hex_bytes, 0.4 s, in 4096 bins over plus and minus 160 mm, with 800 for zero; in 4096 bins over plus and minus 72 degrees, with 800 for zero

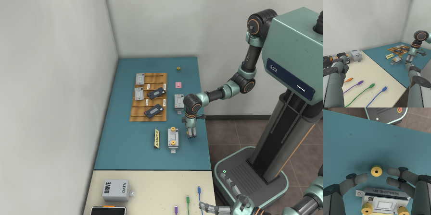R 107 1072 758, -3 100 -2, 21 -1 -98, 36, tips 0 -27 129, 12 26 130, -12 26 130. L 161 871 344, -76 18 63, 64 0 77, 126, tips 0 75 145, 12 -74 147, -12 -74 147. Base. Camera 1095, -3 75 66, 100 4 0

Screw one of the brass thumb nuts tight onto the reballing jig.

8008008CF808829800B698008008008008008008008008008038057FF800800800000800800800800800800800800800800800800
